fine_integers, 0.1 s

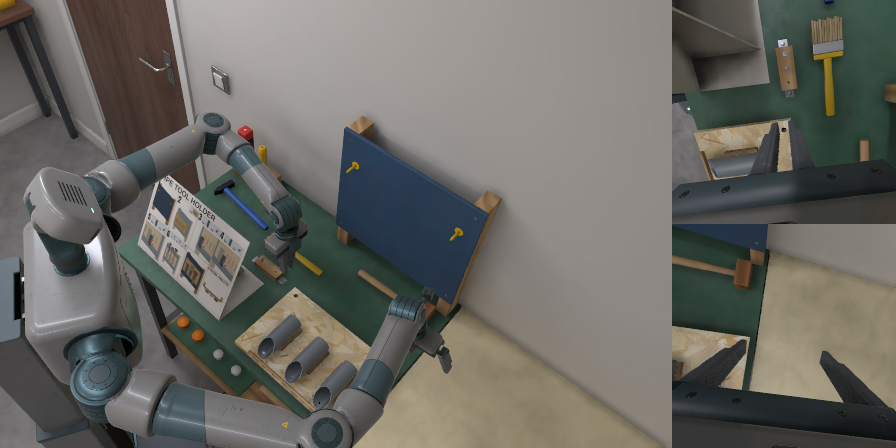R 795 -253 1080, 34 -1 -94, 49 -85 19, 128. L 554 183 971, 0 0 -100, 87 50 -1, 16. Base. Camera 287 -787 2423, 25 58 -78, 94 -33 6
79518,-25318,107961,28837,8102,5034,12800,55355,18287,97119,-15735,-27174,79,1638,0,0,0

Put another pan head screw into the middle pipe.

79514,-25304,107966,28842,8099,5032,12800,55039,24865,94389,-15687,-27233,5,1638,0,-1,1
